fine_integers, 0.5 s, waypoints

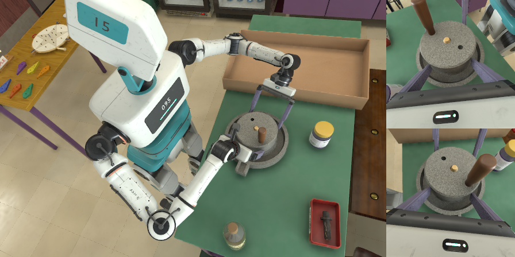R 388 124 89, 4 59 -80, 100 -8 0, 128. L 399 276 88, -7 -65 -76, -100 8 2, 128. Base. Camera 620 -327 1083, -41 35 -84, 83 54 -18
38832,12430,8924,-19370,-17871,-6339,12800,39918,27632,8771,17318,-18536,6147,12800,0,0,0

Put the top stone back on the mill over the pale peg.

38492,9872,9887,-18955,-17433,-6922,12800,40245,30117,10030,17272,-18777,6304,12800,3,-8,-2
